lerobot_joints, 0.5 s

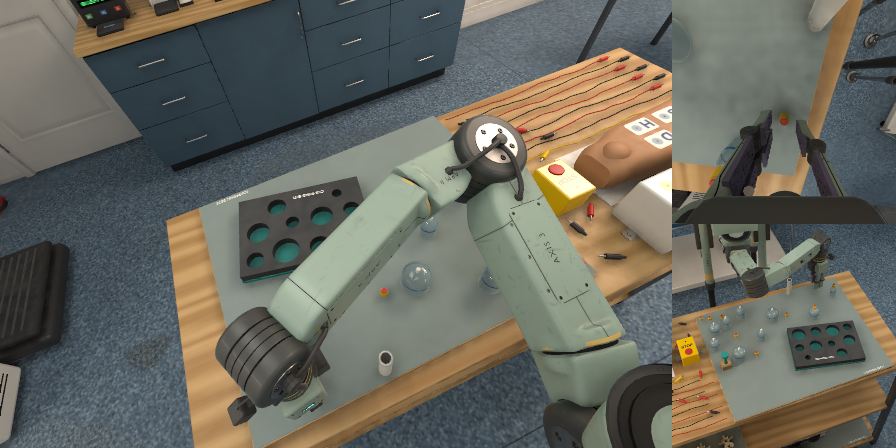R joints 2 108 -77 124 -68 90 16, 392 337 59, 0 0 -100, -95 -31 0, 31. Torso joints 572. Base. Camera 296 252 624, 57 -5 -82, -25 -96 -11
{"j1.pos": 2.2, "j2.pos": 108.1, "j3.pos": -76.8, "j4.pos": 124.3, "j5.pos": -67.8, "j6.pos": 90.4, "j7.pos": 16.2, "grip.pos": 26, "t1.pos": 572.0, "forward.pos": 0.0, "left.pos": 0.0, "turn_left.pos": 0.0}

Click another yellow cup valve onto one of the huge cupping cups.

{"j1.pos": 2.1, "j2.pos": 106.7, "j3.pos": -79.8, "j4.pos": 125.8, "j5.pos": -70.7, "j6.pos": 88.4, "j7.pos": 16.8, "grip.pos": 26, "t1.pos": 572.0, "forward.pos": -0.2, "left.pos": -0.3, "turn_left.pos": 0.0}
